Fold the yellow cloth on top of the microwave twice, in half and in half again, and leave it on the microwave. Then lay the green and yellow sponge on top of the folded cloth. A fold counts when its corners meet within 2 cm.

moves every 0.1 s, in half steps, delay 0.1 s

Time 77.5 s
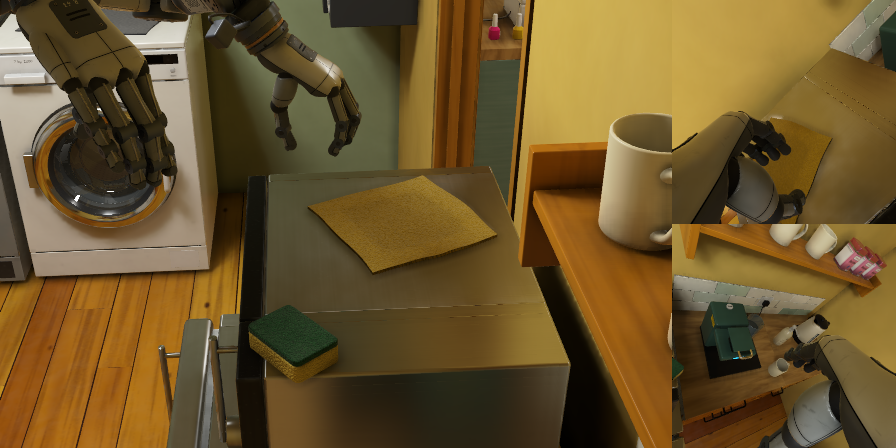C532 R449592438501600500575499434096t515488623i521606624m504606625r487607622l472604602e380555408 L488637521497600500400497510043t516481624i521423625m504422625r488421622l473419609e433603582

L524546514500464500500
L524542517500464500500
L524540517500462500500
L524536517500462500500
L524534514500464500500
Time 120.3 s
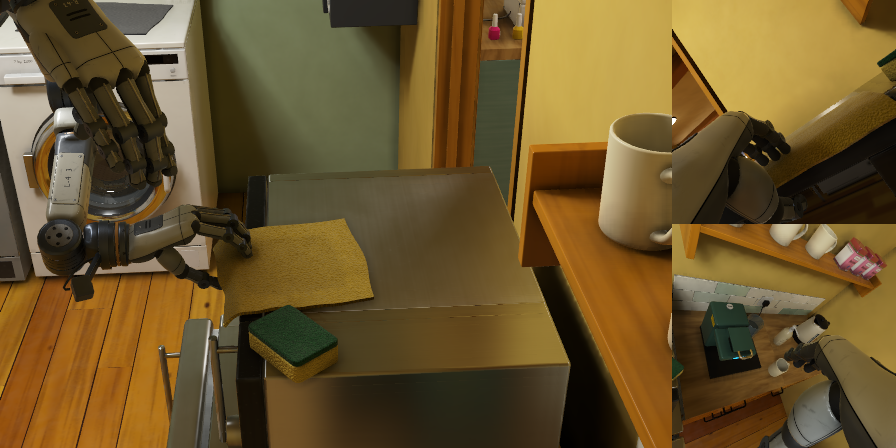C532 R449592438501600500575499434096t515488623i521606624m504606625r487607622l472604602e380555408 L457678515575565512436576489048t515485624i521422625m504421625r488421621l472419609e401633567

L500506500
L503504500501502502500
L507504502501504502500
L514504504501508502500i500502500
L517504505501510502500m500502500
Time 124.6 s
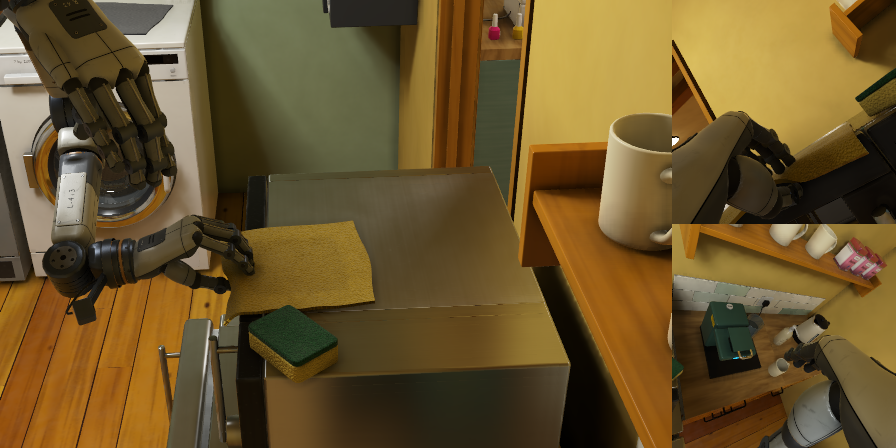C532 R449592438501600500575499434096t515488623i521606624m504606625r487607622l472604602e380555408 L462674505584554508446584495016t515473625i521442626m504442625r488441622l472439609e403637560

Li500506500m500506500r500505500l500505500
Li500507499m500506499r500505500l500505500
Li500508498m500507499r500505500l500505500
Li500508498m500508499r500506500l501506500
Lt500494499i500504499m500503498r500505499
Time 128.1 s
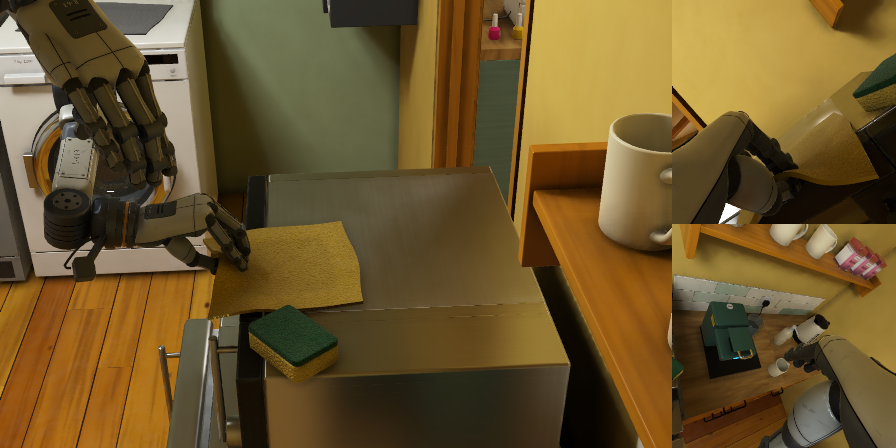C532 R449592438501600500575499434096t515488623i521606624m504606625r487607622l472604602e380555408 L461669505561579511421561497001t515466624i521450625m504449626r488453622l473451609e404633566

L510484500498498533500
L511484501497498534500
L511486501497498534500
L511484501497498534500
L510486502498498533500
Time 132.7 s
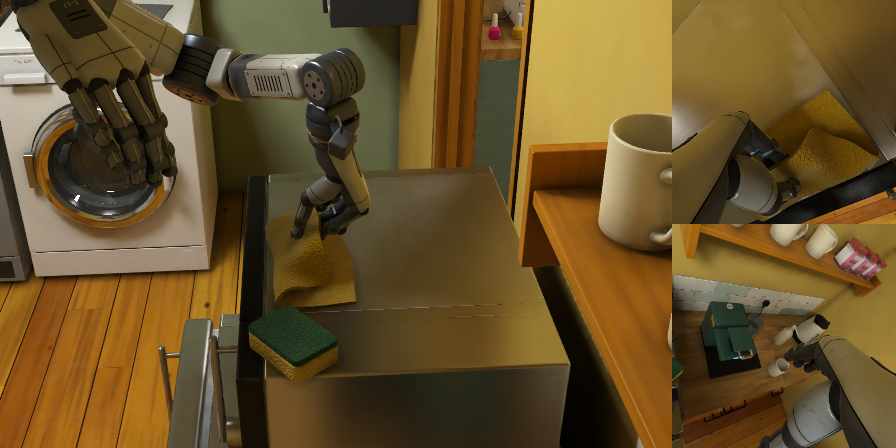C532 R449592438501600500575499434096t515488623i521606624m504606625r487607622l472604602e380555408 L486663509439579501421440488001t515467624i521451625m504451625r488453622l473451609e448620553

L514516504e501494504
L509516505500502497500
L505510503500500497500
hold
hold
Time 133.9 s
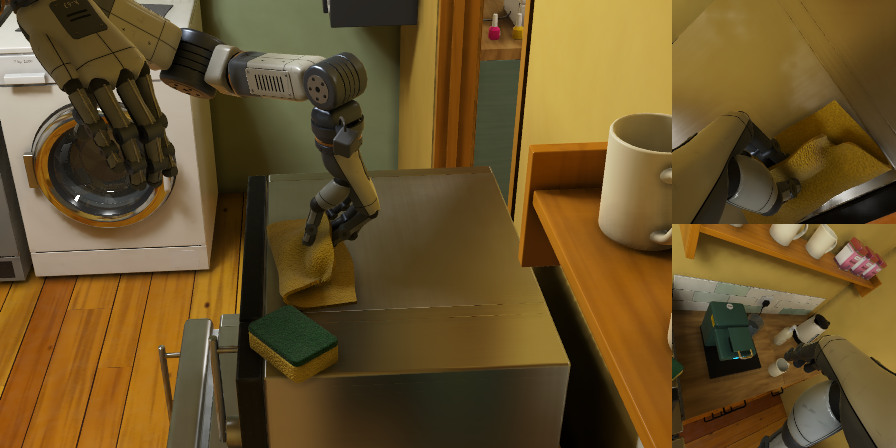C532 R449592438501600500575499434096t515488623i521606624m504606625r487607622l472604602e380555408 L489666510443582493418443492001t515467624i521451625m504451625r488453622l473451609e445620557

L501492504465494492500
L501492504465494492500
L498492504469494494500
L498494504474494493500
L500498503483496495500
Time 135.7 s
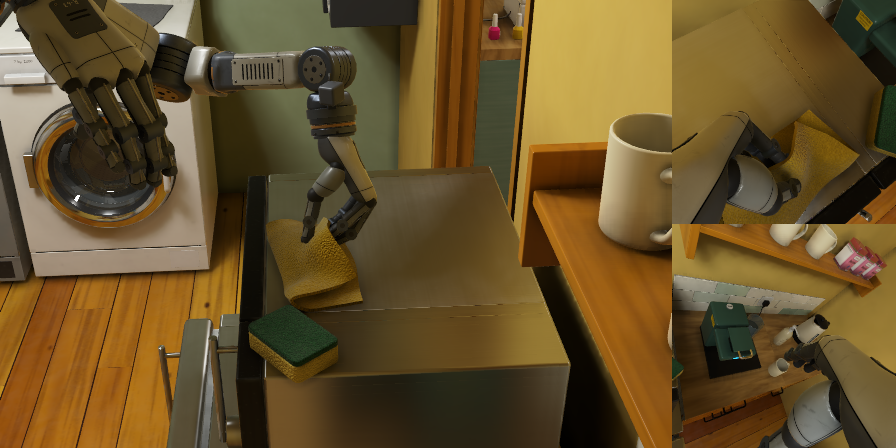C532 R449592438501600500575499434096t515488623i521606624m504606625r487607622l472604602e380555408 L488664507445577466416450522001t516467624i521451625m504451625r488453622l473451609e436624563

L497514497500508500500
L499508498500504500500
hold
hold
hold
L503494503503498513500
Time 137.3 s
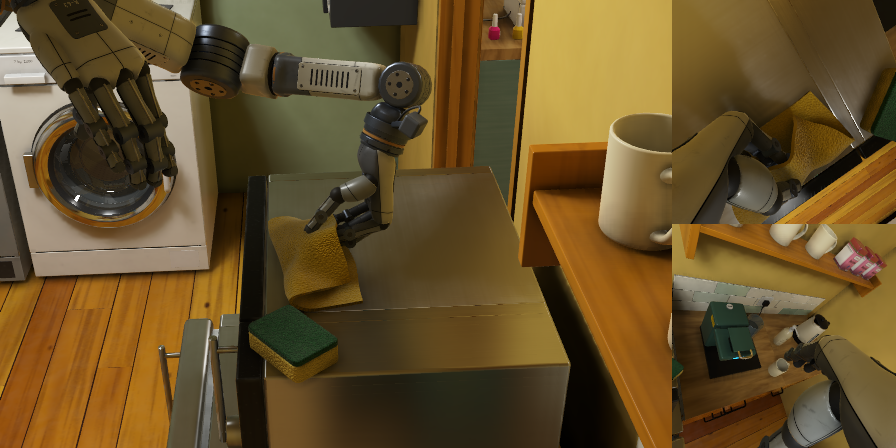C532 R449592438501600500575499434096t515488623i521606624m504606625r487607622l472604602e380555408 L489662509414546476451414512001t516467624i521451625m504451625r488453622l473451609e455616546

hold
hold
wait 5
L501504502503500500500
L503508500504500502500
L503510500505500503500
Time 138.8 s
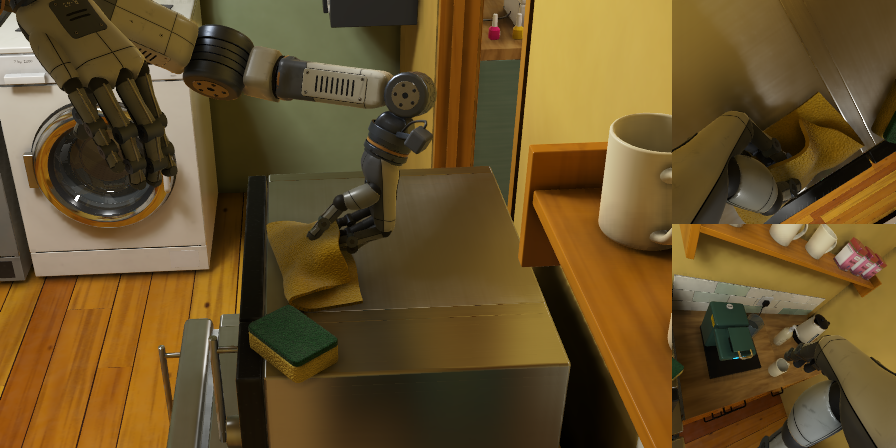C532 R449592438501600500575499434096t515488623i521606624m504606625r487607622l472604602e380555408 L490666509413545480453412506001t516467624i521451625m504451625r488453622l473451609e457614542

L503508500506500501500
L502502499503500500500
L500500500
hold
hold
hold
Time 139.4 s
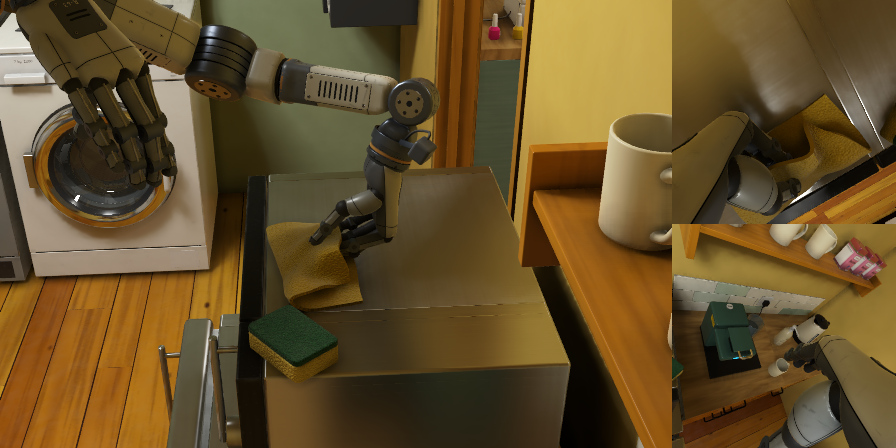C532 R449592438501600500575499434096t515488623i521606624m504606625r487607622l472604602e380555408 L490667510413546481453412503001t516467624i521451625m504451625r488453622l473451609e457614541

hold
L500500503
L498500507
L498500507
L498500507
L499500506
hold
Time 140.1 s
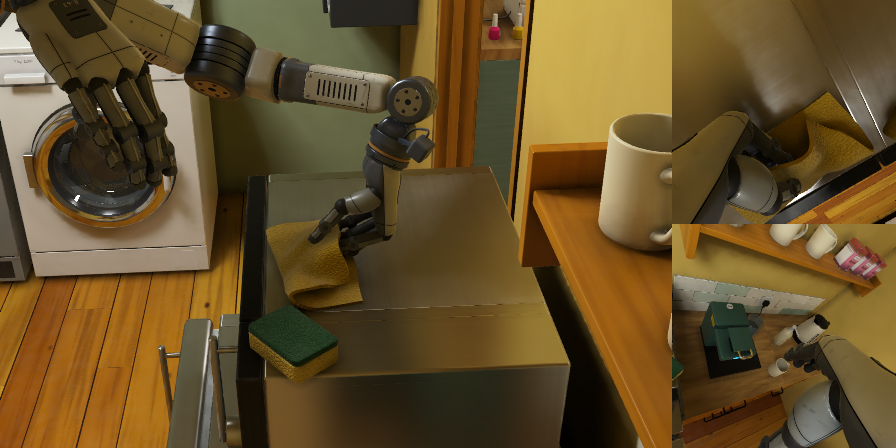C532 R449592438501600500575499434096t515488623i521606624m504606625r487607622l472604602e380555408 L490667511413546481453412503001t516467624i521451625m504451625r488453622l473451609e457614542

hold
hold
L500498500t500494498i500502499m500499500r500498500l499497500
L500496500t499504500i500489502m499488502r499489501l497488502
L500494500t499514500i500478502m500480501r498471502l498476501
L500494500t500518500i500476500m500478500r499472500l500476500
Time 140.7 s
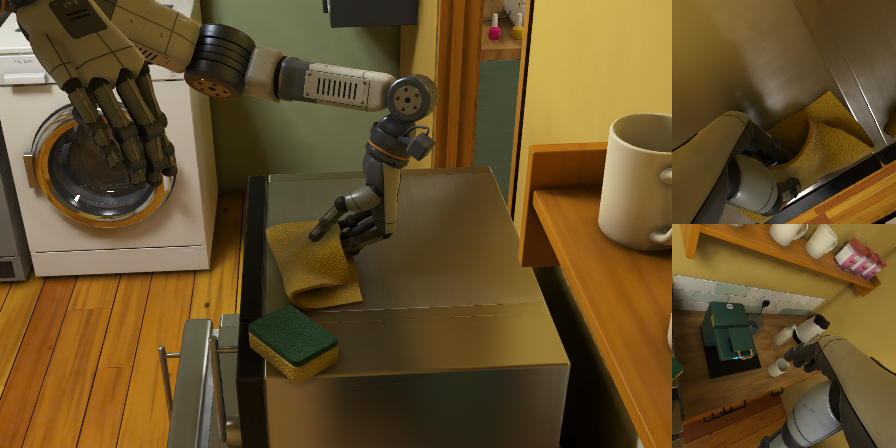C532 R449592438501600500575499434096t515488623i521606624m504606625r487607622l472604602e380555408 L490667511413546481453412503009t515468624i522446626m504444626r487446622l471443611e457614542

L500494500t500513500i499485499r501482499
L503496500502500499500i500490499m500484500r501489499l502491499
L515498503506498488500t500502500m500485500r501491499l501495499
L528496506511496476500m500486500r501492499
L532496508513496469500m500487500r501494499
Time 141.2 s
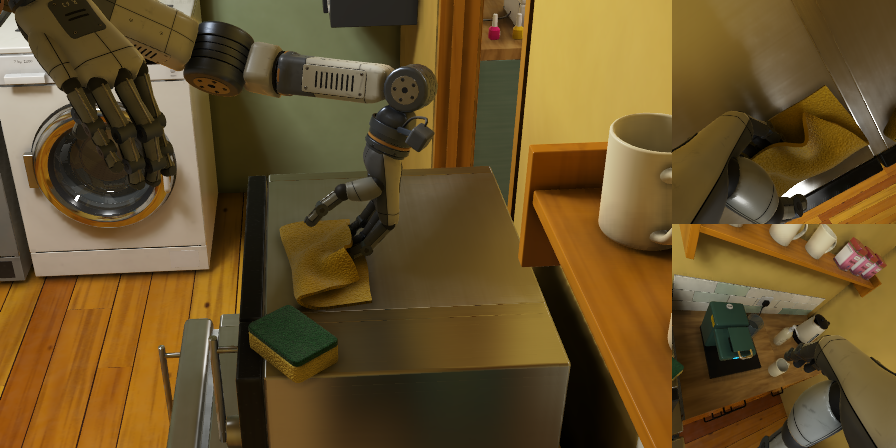C532 R449592438501600500575499434096t515488623i521606624m504606625r487607622l472604602e380555408 L493664512418554482445417499047t515485624i521422626m504423624r488420621l472420609e456614545

L531494506513494469500r500498500
L522488505513492469500r499502501
L513482503513490469500m499498501r499504501
L506476501513488466500m500505501
L500474500513486466500m500508501
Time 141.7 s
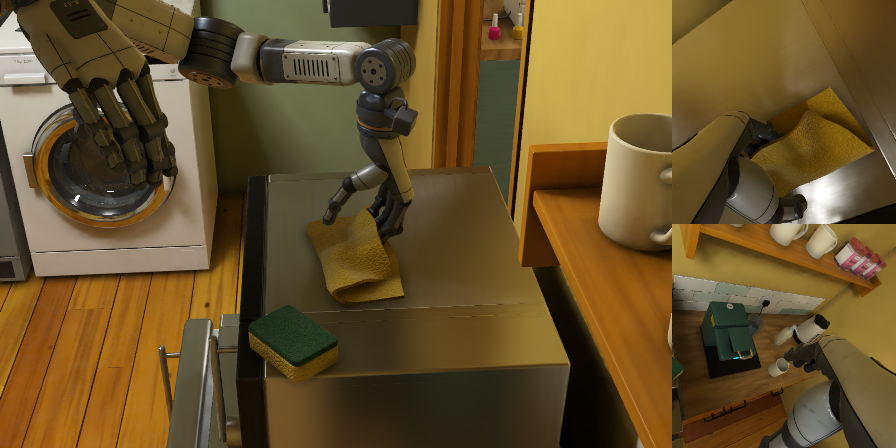C532 R449592438501600500575499434096t515488623i521606624m504606625r487607622l472604602e380555408 L499661513440578485423438484051t515485624i521422626m504415625r487421622l472419609e452615554

L496474498512484467500
L494476499513484469500
L494478499513484471500
L495480497514482473500
L489484493514476476500
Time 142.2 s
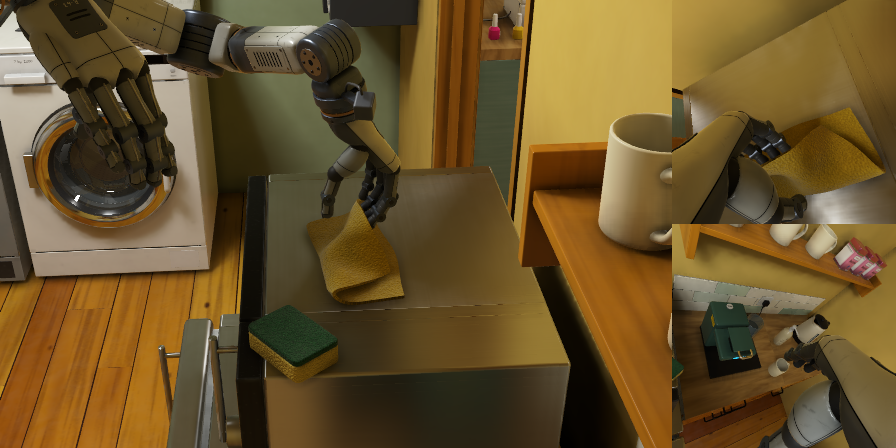C532 R449592438501600500575499434096t515488623i521606624m504606625r487607622l472604602e380555408 L499656513465593487413463468048t515485624i521422626m504421626r487421622l472419609e448615560

L484490490512470480500
L484492490512470483500
L486492489512470483500
L486490489512470483500
L484490487510470484500e523484487
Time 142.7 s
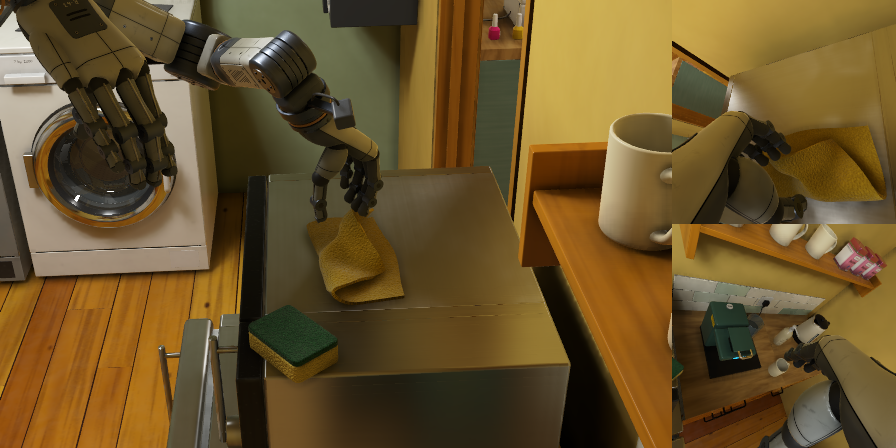C532 R449592438501600500575499434096t515488623i521606624m504606625r487607622l472604602e380555408 L495653510489599493422487439048t515485624i521422626m504421626r487421622l472419609e448618556

L486492489510474487500e538450500
L492494496508480491500e538440505
L496498501503488495500e523462502
hold
hold
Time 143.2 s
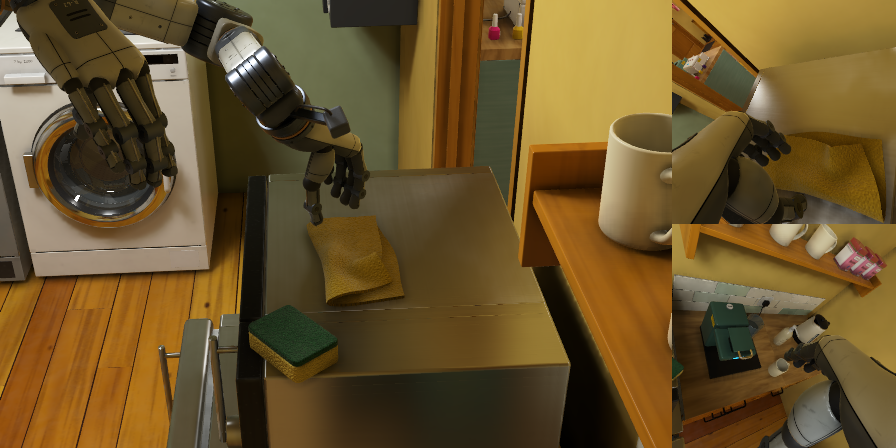C532 R449592438501600500575499434096t515488623i521606624m504606625r487607622l472604602e380555408 L493652509498600497431497428048t515485624i521422626m504421626r487421622l472419609e455609556

hold
L505506496500490500500e511488491
L509510495501480502500e520478484
L515510496501470502500e525474474
L515512496502466499500e524476473
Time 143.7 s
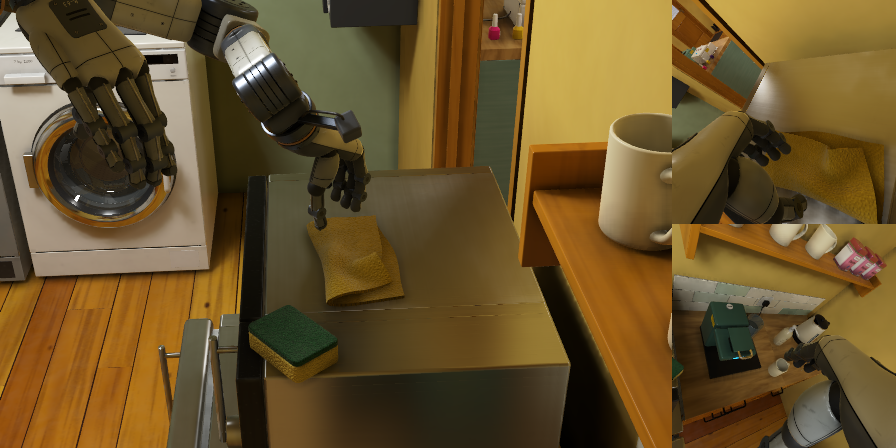C532 R449592438501600500575499434096t515488623i521606624m504606625r487607622l472604602e380555408 L495653508497600498441497419048t515485624i521422626m504421626r487421622l472419609e458605553

L515512496502464499500e523478468
L515512496502464499500e519482466
L516512495500466500500e518486465
L516512495500466500500e515490465
L516512495503464500500e511496463
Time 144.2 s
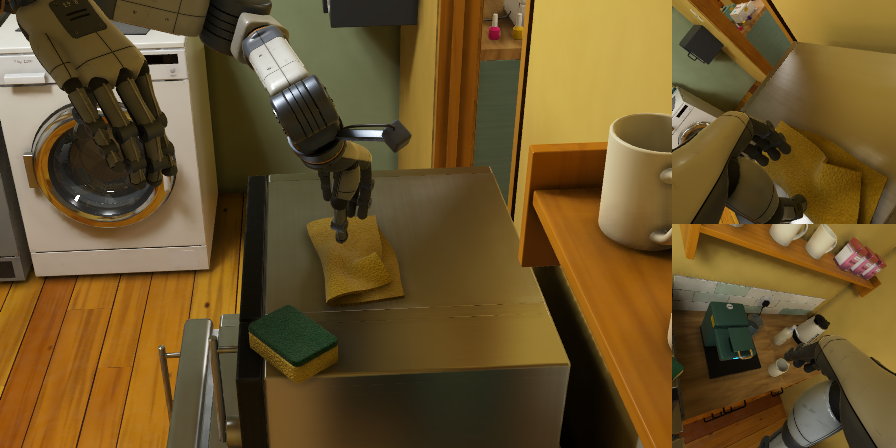C532 R449592438501600500575499434096t515488623i521606624m504606625r487607622l472604602e380555408 L500657507499600499471498404048t515485624i521422626m504421626r487421622l472419609e463601544

L513512494503464500500e510498461
L513514494502464499500e508498462
L516512495502466499500e505500462
L516512495502466499500e504502458
L515514496501466502500
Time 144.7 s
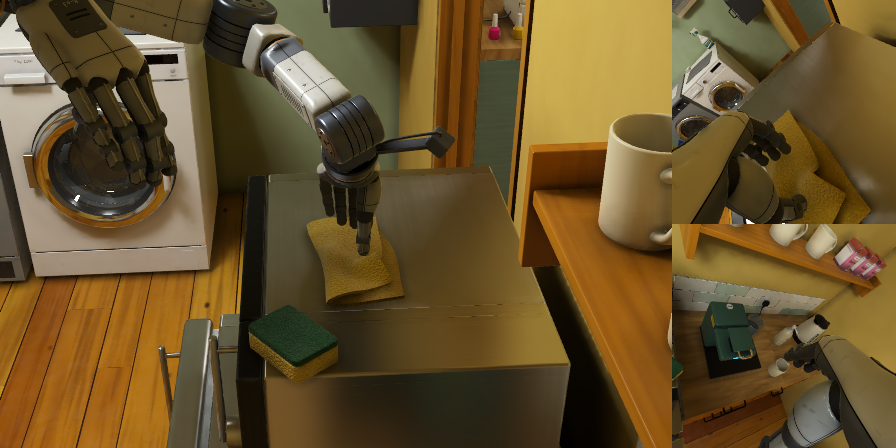C532 R449592438501600500575499434096t515488623i521606624m504606625r487607622l472604602e380555408 L504660505500600501503501400048t515485624i521422626m504421626r487421622l472419609e465601533

L512512496500472500500
L507508496500480500500
L504504499502490499500
hold
L500500500500500500500
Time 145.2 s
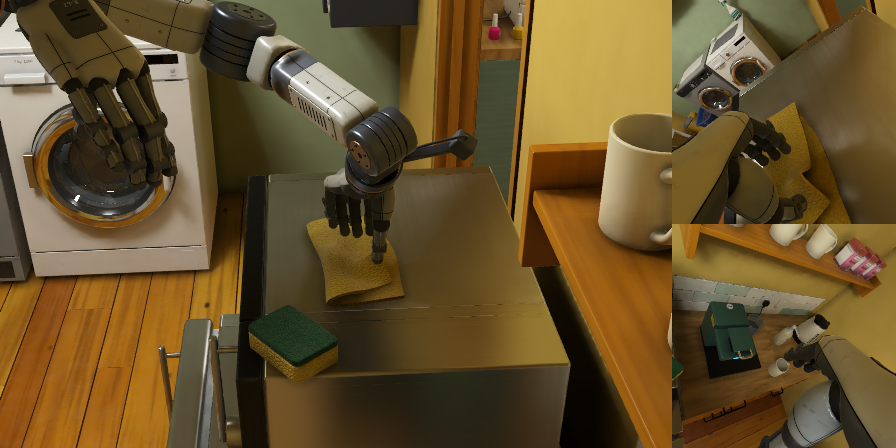C532 R449592438501600500575499434096t515488623i521606624m504606625r487607622l472604602e380555408 L506662505499600501519502402048t515485624i521422626m504421626r487421622l472419609e465601527

hold
L501502502
L506516501503498500500
L507532499
L506536498
L503532500502500499500
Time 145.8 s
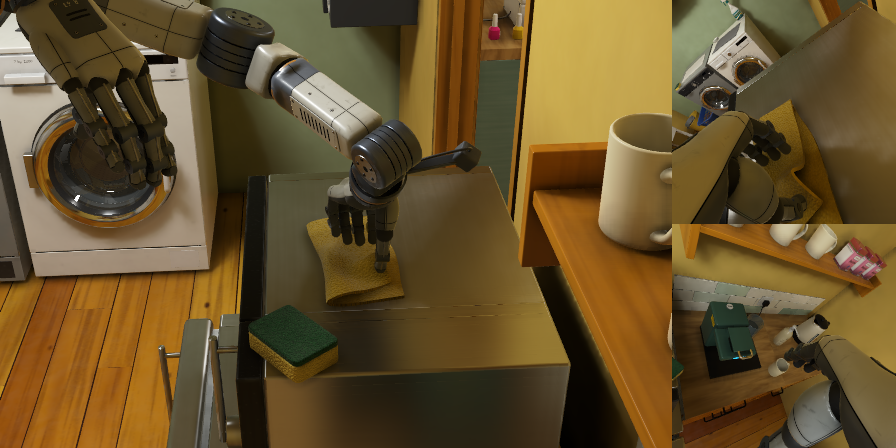C532 R449592438501600500575499434096t515488623i521606624m504606625r487607622l472604602e380555408 L507667505499600503520503402048t515485624i521422626m504421626r487421622l472419609e464603522

L501520502
L500508500
L500504500
L500504500
L500504500
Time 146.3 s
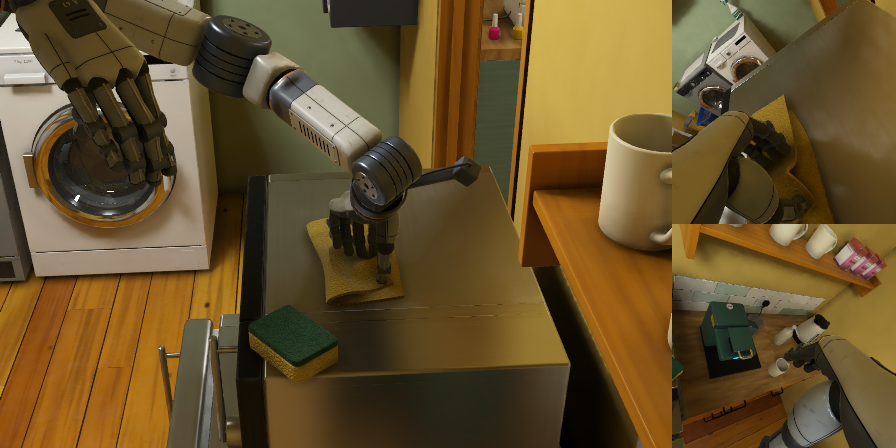C532 R449592438501600500575499434096t515488623i521606624m504606625r487607622l472604602e380555408 L507670505500600503520503402048t515485624i521422626m504421626r487421622l472419609e464604521

Lm500501499
hold
Li499499500
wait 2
Lt500513500i500487499m500488500r500489500l501492500
L502504499t500515500i500485499m500486500
Lt500515500i500485499m500486500
Lt500511499m500491500l500498499
Lt500509499l500497499
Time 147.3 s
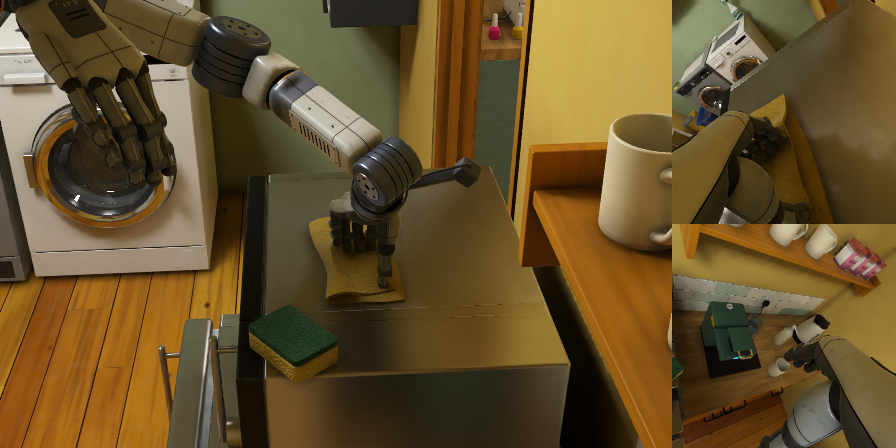C532 R449592438501600500575499434096t515488623i521606624m504606625r487607622l472604602e380555408 L507670505500600503520503402073t515496625i521406625m504408625r487411622l473411609e464604521

Lt500503500i500502501m500498501r500503500l499500500
Lt501491501i500508501m500503501l500502501
Lt501480500i500513501m500506500r500503500
Lt502471497i500516500m500509499
L500504500t501476497i500513500m500509500r500503500l500503500
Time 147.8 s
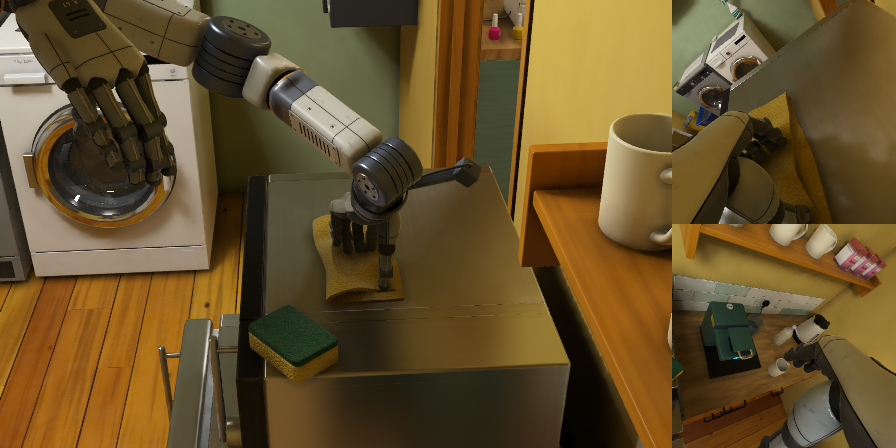C532 R449592438501600500575499434096t515488623i521606624m504606625r487607622l472604602e380555408 L507670505500600503520503402065t515491625i521412626m504409625r487413622l472411609e464604521

Lt501487498i500511499m500510500r500509500l500509500
Lt500497500i500508499m500510500r500513500l500512499
L500504497t499502500m500508500r500512500l500511499
Lt499503501m500505500r500509500l500507500
L502502496t499504501m500503500l500504500
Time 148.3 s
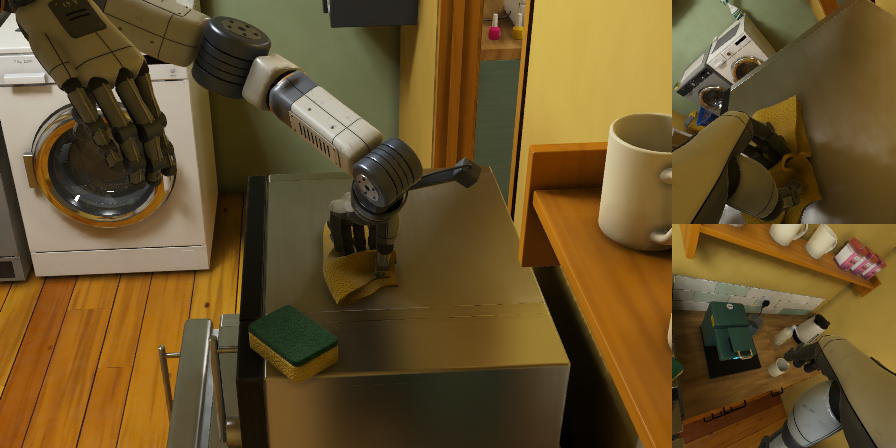C532 R449592438501600500575499434096t515488623i521606624m504606625r487607622l472604602e380555408 L507670505499600503521503402029t516470623i521428625m504424625r487426622l473425609e464604520

Lt499504501r500503500l500503500
L502504496r500503500
Li500500501m500501501l500502500
Lt500503501
hold
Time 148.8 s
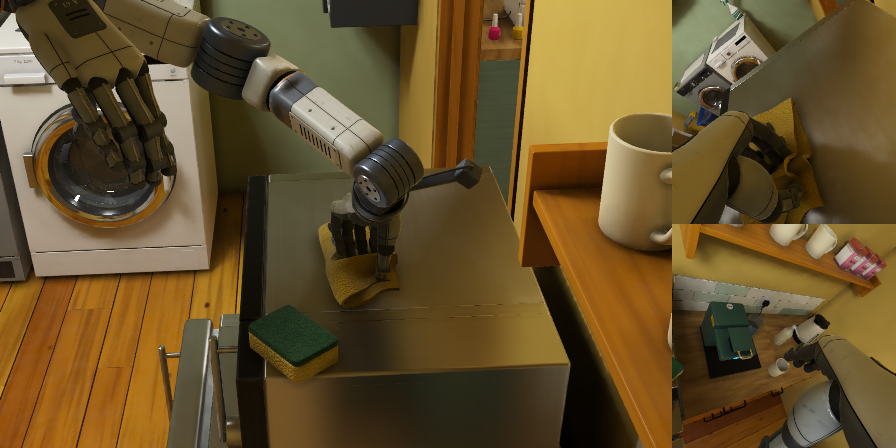C532 R449592438501600500575499434096t515488623i521606624m504606625r487607622l472604602e380555408 L507670504500600503520503402031t515474624i521429625m504427625r487432622l473430609e464604520

Lt500502500m500501500r500502500l500501500
Lt500501500
Lm500501500l500501500
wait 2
Lt500503501i501498500m500499501r500499500l500498501
Lt500510501i501492500m500493501r500491500l500492502
Lt500517500i500485500m500486500r500481500l500484501
Lt500518500i500484500m500484500r501484500l500484499
L500504500t500515500i500487500m500487500r500487499l501490498
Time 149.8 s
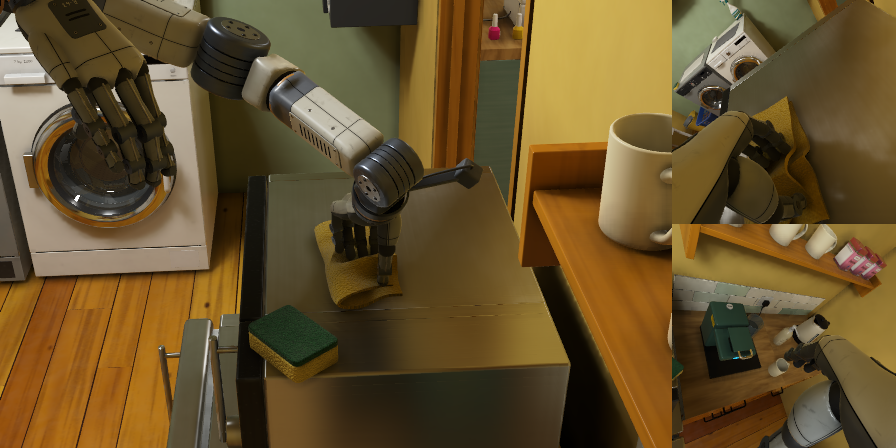C532 R449592438501600500575499434096t515488623i521606624m504606625r487607622l472604602e380555408 L507670504500600503520503402058t515489624i521416626m504416625r487417622l472416611e464604520

Lt500511500i500492500m500492500l500493498
Li500495499m500495500l500496499
hold
Lt501496500i500501500m500501500r500504500l500503500
Lt501487500i500506501m500504500
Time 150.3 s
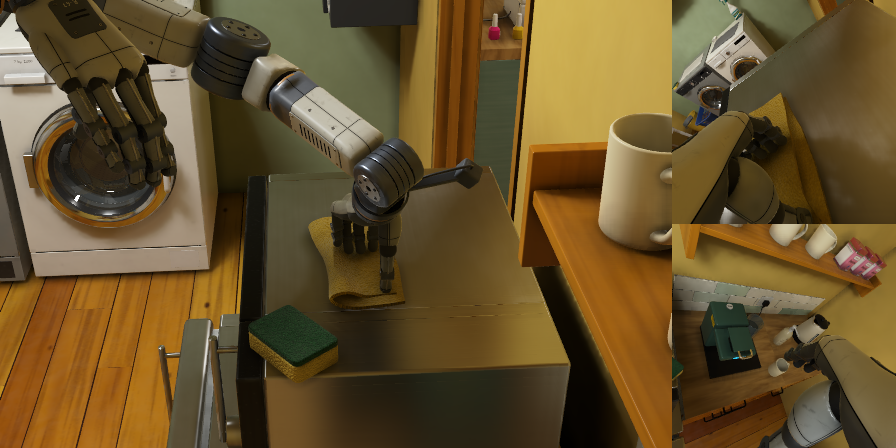C532 R449592438501600500575499434096t515488623i521606624m504606625r487607622l472604602e380555408 L507670504500600503520503402073t515497624i521408625m504409625r487411621l473411609e464604520

Lt501480499i500510501m500506500l500502500
L498502501t501481499i500509500m500506500r500502500l500501500
Lt500490499i500507500m500506500r500505500l500505500
Li500506499m500507500r500509500l500508500
L500502500m500506500r500509500l500508500
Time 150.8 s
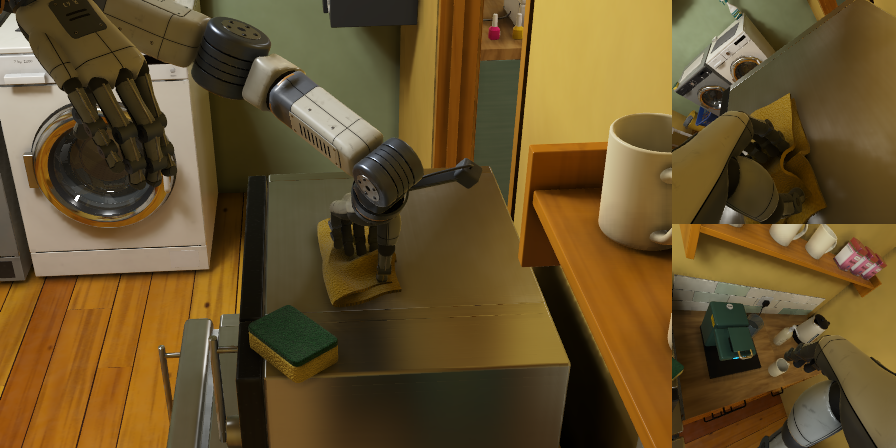C532 R449592438501600500575499434096t515488623i521606624m504606625r487607622l472604602e380555408 L507670504500600503520503402044t515478624i521420625m504418625r487419622l473418609e464604520

Lt500501500i500503500m500505500r500507500l500506500
Lt500502500r500504500l500504500
Lm500503500r500503500l500503500
Lt500502501
hold
Lr500501500l500501500
Lr500501500l500502500
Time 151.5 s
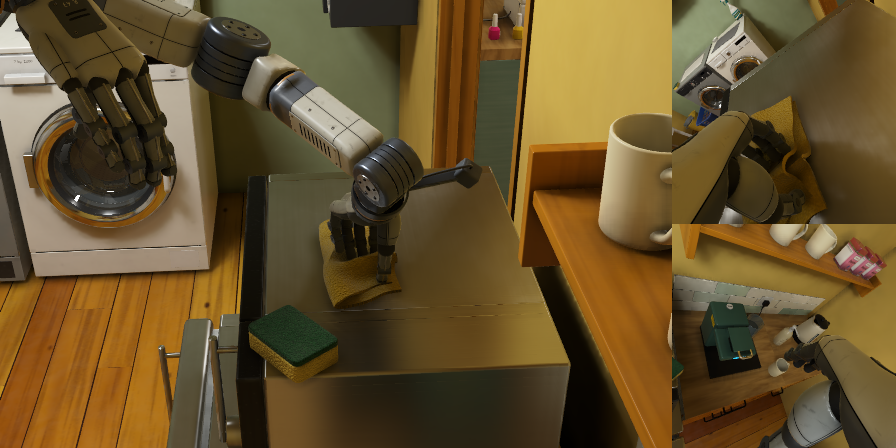C532 R449592438501600500575499434096t515488623i521606624m504606625r487607622l472604602e380555408 L507670504500600503520503402041t515479624i521423625m504423625r487428621l472427609e464604520

hold
Lm500502500r500501500
hold
Lt500503500i500499500m500500501r500499500l500498501
Lt500509501i500494501m500494501r500491501l500493501
Lt500515500i500489500m500488500r500483500l501487500
Lt500515500i500488500m500487500r500483500l501487499
Lt500512499i500491499m500489499
Lt500509499i500494499m500493500
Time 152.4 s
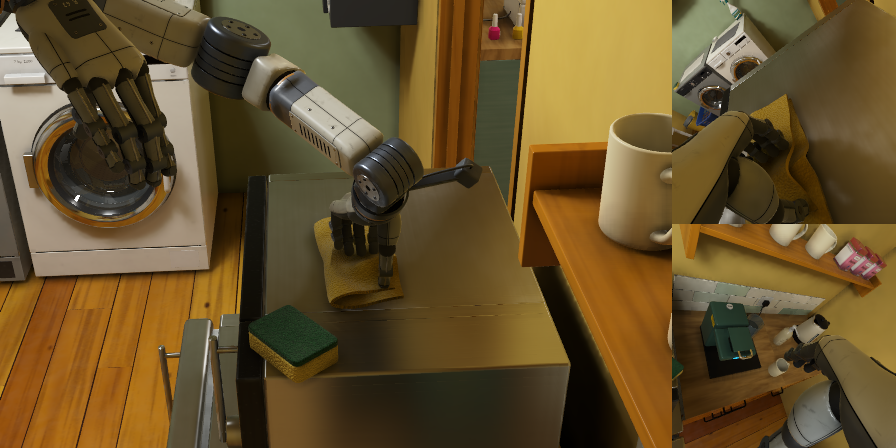C532 R449592438501600500575499434096t515488623i521606624m504606625r487607622l472604602e380555408 L507670504500600503520503402066t515493624i521411626m504412625r487411622l473412609e464604520

Ll500497499
Lt500504500l499497499
Li500501500
Li500502500
L500500500t500501500
Lm500499500
L500502500
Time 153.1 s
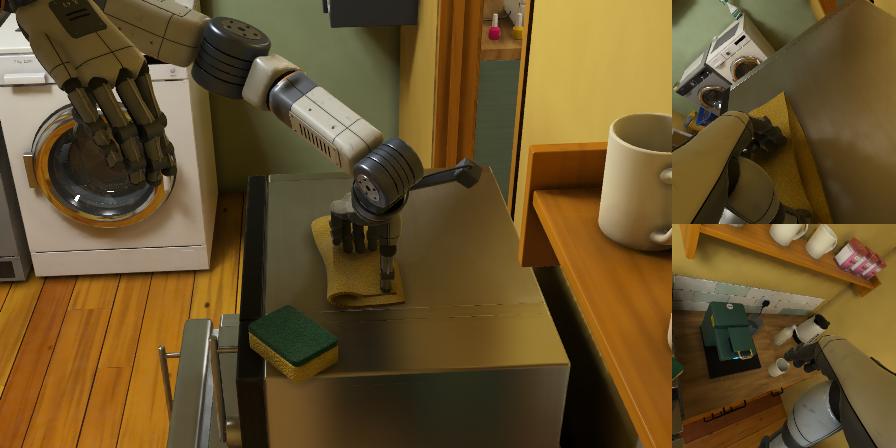C532 R449592438501600500575499434096t515488623i521606624m504606625r487607622l472604602e380555408 L507670504500600503520503402075t515499624i521409625m504408625r487409622l472408608e464604520

Lt500500501
Li500501501m500500501
L500500500t500499500
Lt500497500i500504500m500501500r500506500l500506501
Lt500490500i500508500m500503499
Lt501481500i500511500m500505499
Li500509500m500505500r500504500l500502500
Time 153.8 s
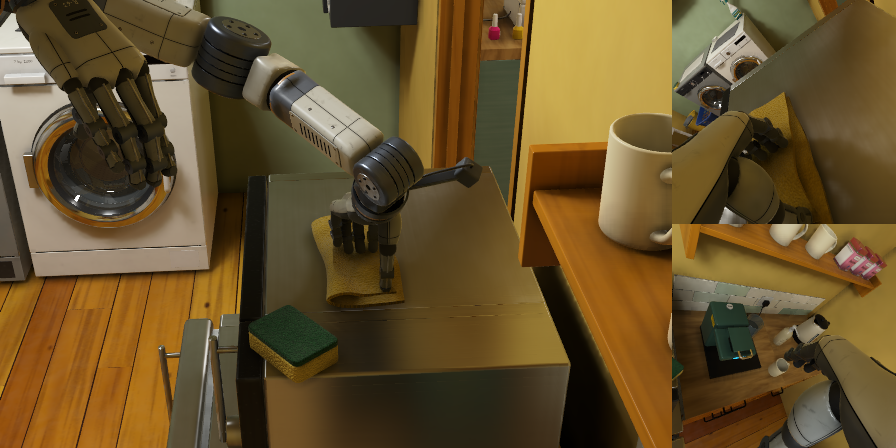C532 R449592438501600500575499434096t515488623i521606624m504606625r487607622l472604602e380555408 L507670504500600503520503402065t515493625i521415625m504411625r487414622l472414609e464604520

Lt500491499i500507499m500505500r500506500l500505500
Lt500496499i500507499m500507500r500510500l500509500
Lt500499499m500507500r500510500l500509500
Lt500501500i500503500l500507500
Li500502500m500504500r500505500l500505500
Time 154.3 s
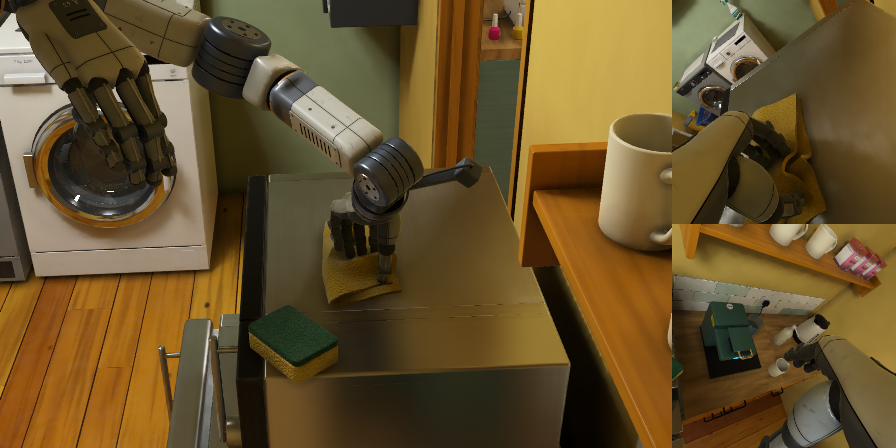C532 R449592438501600500575499434096t515488623i521606624m504606625r487607622l472604602e380555408 L507670504500600503520503402042t516480624i521426625m504421625r487426622l472424609e464604520

hold
Lr500503500
Lm500502500l500502500
Lt500501500i500500501
L500500500r500501500
L500498500i500501500r500501500
